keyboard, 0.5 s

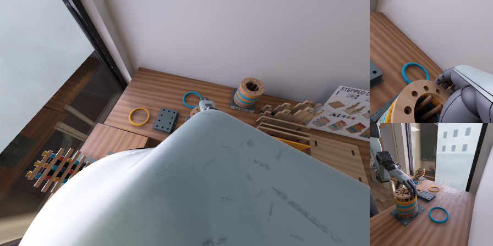R 101 673 370, 0 100 2, 8 -2 100, 115, tips 20 -28 139, 28 139 141, 5 140 141, -16 136 140. Base. Head -57 64. Camera 1672, 0 90 44, 100 0 0

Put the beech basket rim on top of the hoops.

> a1 f6 s1 q1 thumb 0 5 1 index 0 -2 1 middle -1 -1 1
